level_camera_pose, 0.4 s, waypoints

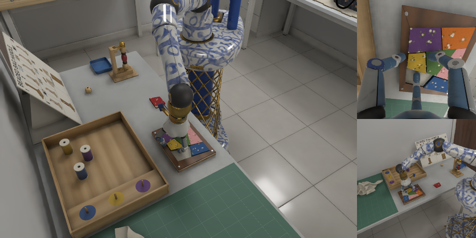R -16 775 667, -10 99 13, 99 8 14, 55, tips 0 -35 147, 31 18 147, -31 18 147. Base. Camera 808, 0 70 71, 100 0 0
R496694417490599513599508514055t500500500i500500500m500500500 B500500500

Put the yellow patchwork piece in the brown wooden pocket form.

R495694418491599512599507514055i499500500
